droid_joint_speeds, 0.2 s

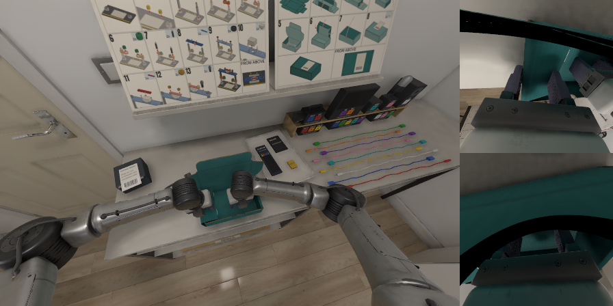R joints 49 32 -72 109 55 -95 69, 435 -109 15, 0 0 -100, 1 -100 0, 59. L joints 70 29 -92 111 68 -74 84, 432 34 62, 4 -19 -98, -1 -98 19, 47. Torso joints 390. Base. Head -14 54. Camera 231 -18 670, 57 -14 -81, -24 -97 0

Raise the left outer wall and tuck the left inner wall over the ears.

[0.00, 0.00, 0.00, 0.00, 0.00, 0.00, 0.00, 0.37, 0.05, -0.16, -0.19, 0.08, -0.49, -0.29, 0.36, 0.59, 0.000, 0.000, 0.000, 0.00, 0.00, 0.00]
